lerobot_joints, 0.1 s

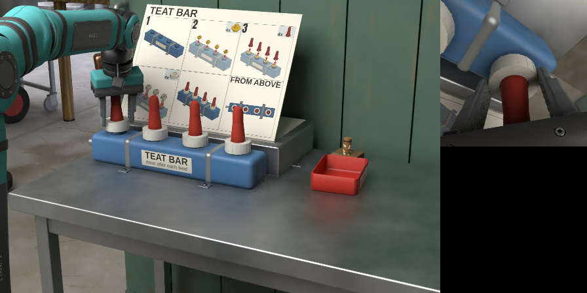R joints -18 3 95 8 71 -38, 686 241 105, 14 19 -97, -82 58 0, 55. Camera -519 -839 583, 79 52 -32, 55 -84 -1
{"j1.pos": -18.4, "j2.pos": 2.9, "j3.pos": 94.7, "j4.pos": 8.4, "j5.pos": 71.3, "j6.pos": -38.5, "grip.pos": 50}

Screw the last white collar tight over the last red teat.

{"j1.pos": -20.8, "j2.pos": 1.9, "j3.pos": 95.8, "j4.pos": 1.3, "j5.pos": 68.1, "j6.pos": -5.5, "grip.pos": 40}
